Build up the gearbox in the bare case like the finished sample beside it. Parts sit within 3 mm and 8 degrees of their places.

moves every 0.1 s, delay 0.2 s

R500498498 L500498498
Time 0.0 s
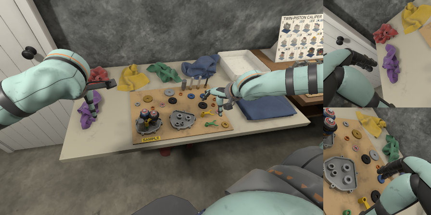C549 R555620361500600500451500587081t513490603i518589604m503590605e615535303 L448589334500600500549500413080t513510603i518411604m503410605e401560269

hold
R500498499501501500500e502505499
R500499500501503500500e505513497 L499499499
R499500500500504501500e507521496
R494503500500504501500e507530497
R485505499499504502500e505539500
R472507497498502503500e499548505
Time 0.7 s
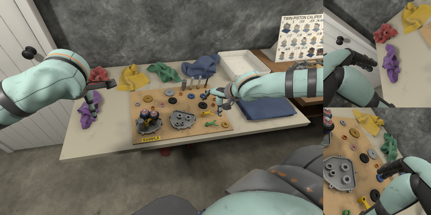C549 R555620362499600500455499589081t513490603i518589604m503590605e618544301 L448590335500600500549500413080t513510603i518411604m503410605e401560270

R458506494497498503500e491552512
R446505491497494502500e480554520
R435499487498490501500e470551526
R430493484499486501500e462544530
R430487481501484500500e456534531
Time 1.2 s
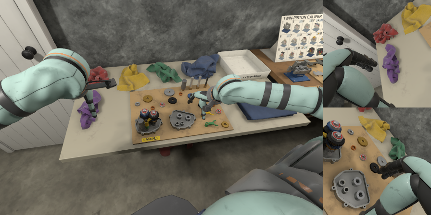C549 R533624359496600495452502587081t513490603i518589604m503590605e610572310 L448589335500600500549500413080t513510603i518411604m503410605e401560269

R435483479502484499500e454525530
R445481480503485499500e457516526
R458483482504487499500e465509520
R472487486504490499500e475505513
R486492492502495499500
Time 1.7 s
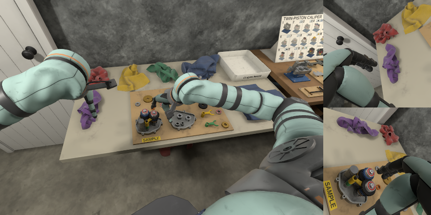C549 R499617349499600497429501570081t513490603i518589604m503590605e587585325 L449589334500600499549500413080t513510603i518411604m503410605e401560269

hold
hold
R500499499
hold
hold
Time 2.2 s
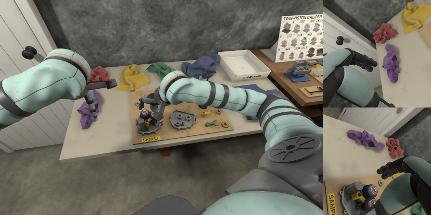C549 R493615346500600500424500565081t513490603i518589604m503590605e583585327 L449589334500600500549500413080t513510603i518411604m503410605e401560269

hold
Li501500500m501500500
Li502500500
Lm502500500
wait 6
Ri501500500m501500500
Ri502500500
Rm502500500
hold
hold
hold
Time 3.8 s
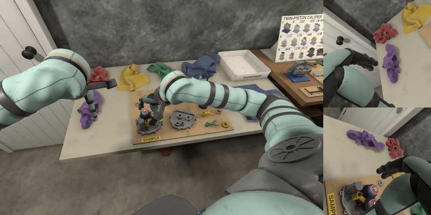C549 R493615346500600500424500565081t513490603i520589604m505590605e583585326 L449589334500600500549500413080t513510603i520411604m506411605e401560269

hold
B502499498
B509495490
B521488477
B533481464
B542476455
B547473449
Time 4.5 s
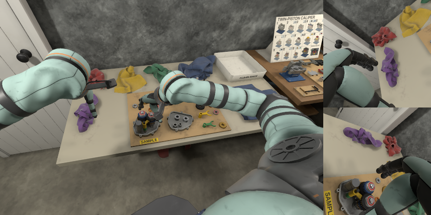C548 R493614348500600501424500565081t513490603i520589604m506590605e585585332 L448589336500600501549500413080t513510603i520411604m506411605e402560278

B548472448
B545474451
B538478459
B527484470
B514491483
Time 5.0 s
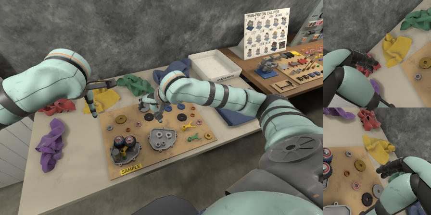C549 R493616345500600499424501565081t513490603i520589604m506590605e586585325 L449590334500600499549499413080t513510603i520411604m506411605e402559270

hold
hold
hold
hold
hold
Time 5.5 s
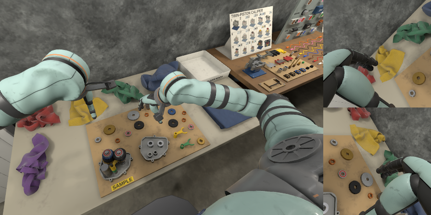C549 R493615346500600500424500565081t513490603i520589604m506590605e583585327 L448589334500600500549500413080t513510603i520411604m506411605e401560270

hold
hold
hold
hold
hold
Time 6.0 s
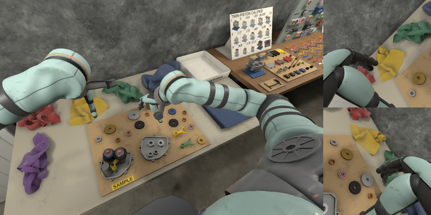C549 R493615346500600499424500565081t513490603i520589604m506590605e583585326 L449589334500600499549499413080t513510603i520411604m506411605e401560269

R501497504500501500500t500505501i500492501m500494500 L496501501500502500500t500495501i500508501m500506500
R504496512500502500500t500511501i500486501m500489500 L492506505500504500500t500489501i500514501m500511500
R508500523500503500500t500511501i500486501m500488500 L486518509501507500500t500489501i500514501m500512500
R512506533500505500500t500512500i500489500m500488500 L481530512501510500500t500488500i500511500m500512500
R515510539501508500500t500511500i500489500m500488500 L478539513500513500500t500489500i500511500m500512500
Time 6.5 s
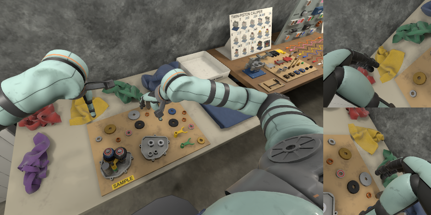C549 R494615350500600499425500567071t513497605i520578606m505582605e584584327 L446592336500600500545500411070t513503605i520422606m506418605e400565267

R516512543501509500500t500512500i500490500m500488500 L477543513500515500500t500488500i500511500m500512500
R517514544501510500500t500512500i500489500m500488500 L478545513501515500500t500489500i500504500m500511500
R517515543501510500500t500511500i500488500m500488500 L479545512501514500500t500496500i500504500m500505500
R516516543501511500500t500510500i500494500m500488500 L481543511501511500500t500497500m500503500
R516517543501511500500t500509500i500494500m500495500 L484539509501508500500t500498500m500502500
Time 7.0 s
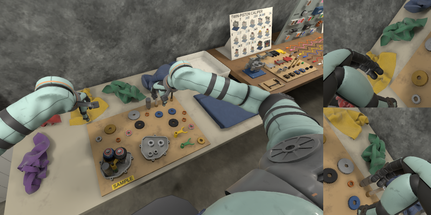C549 R503622374500600499437500578036t513514605i520562606m505564605e585584326 L434615344500600499521499402038t513487605i520435606m505436605e398579259

R516517543501510500500t500504500m500496500 L490528505501505500500t501486497i500508498m500508498
R516518543501510500500t500504500 L495516502t500499500i500501500m500501500
R516519542501510499500t501507498i500495498m500495498 L498507500500501500500t500501500
R515520541501509499500t500502500i500499500m500499500 L500502499
R513519538501507500500
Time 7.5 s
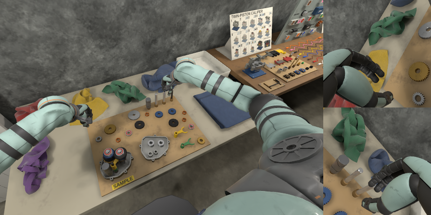C549 R512633399500600499453501588018t513524605i520554606m505554605e577587329 L428632348500600500510500401027t513480604i520440605m505441605e399584257

R511518532501506500500 Lm500499500
R508514520i500501500
R504509509502502499500
R501504503
R499500501
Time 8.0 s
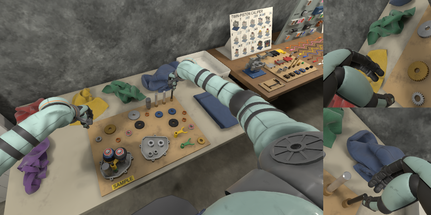C549 R519643416500600499463501593016t513525605i520553606m505554605e565587332 L428632348500600500510500400032t513483604i520438606m506438605e400584257

R499498499500500500500
hold
hold
hold
hold
L500498498
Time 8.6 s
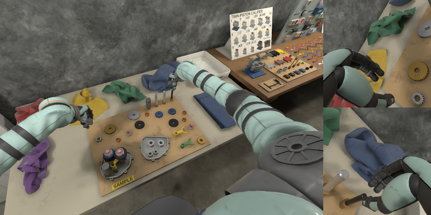C549 R519644417500600499464501593017t513525605i520554605m505554605e564587332 L428632348500600500510500400032t513483604i520438606m506438605e400584257

R500496497 L499497497
L499497497
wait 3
R499502499
R499508499
R499516499
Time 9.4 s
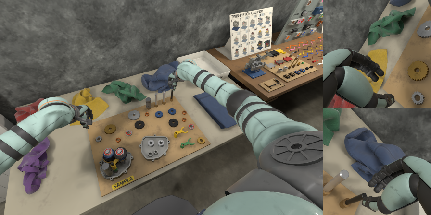C549 R519644417500600500464501593017t513525605i520554605m505554605e564587332 L428632348500600500510500400032t513483604i520438606m506438605e399584257

R500522499t500504500i500497500m500497500
R500524498t500506500i500494500m500495500
R500522498t500506500m500494500
R500516498t500506500i500494500m500494500
R500509498i500494500m500494500
